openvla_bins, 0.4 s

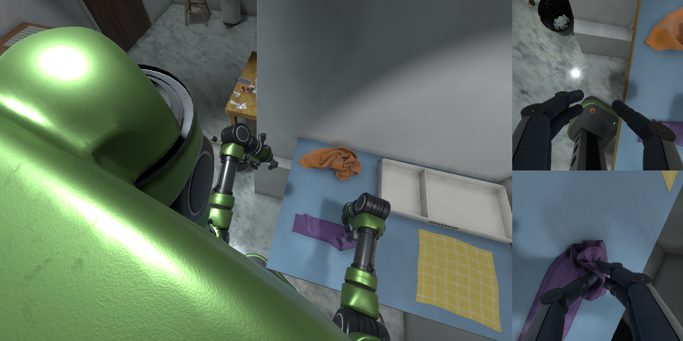R 367 253 860, 15 80 58, 26 53 -80, 0, tips 0 -7 146, 12 7 148, -12 6 147. L 29 -18 907, 12 35 93, 96 19 -20, 40, tips 0 29 146, 12 -28 146, -12 -28 146. Base. Head 44 62. Camera 942, 0 -47 -88

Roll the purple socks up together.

126 130 142 108 130 125 0 128 110 134 128 144 132 128 144 132 128 128 128 128 128 128 80 128 128 128 128 128 128 128 128 128 128 128 128 128 128
